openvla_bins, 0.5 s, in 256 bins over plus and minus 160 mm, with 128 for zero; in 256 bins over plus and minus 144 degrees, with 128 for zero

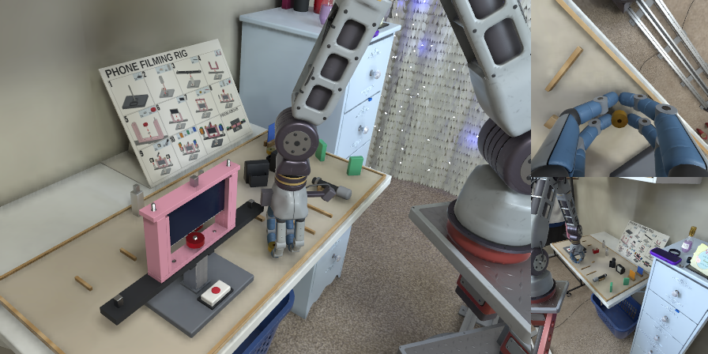R 35 138 893, -7 85 52, 18 52 -83, 0, tips 19 -9 144, 18 7 142, -18 17 146, -18 -18 146. Base. Camera 1429, 7 -85 -52

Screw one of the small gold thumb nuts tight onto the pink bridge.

130 80 97 128 128 128 23 128 121 130 128 138 132 128 138 132 128 118 132 128 128 128
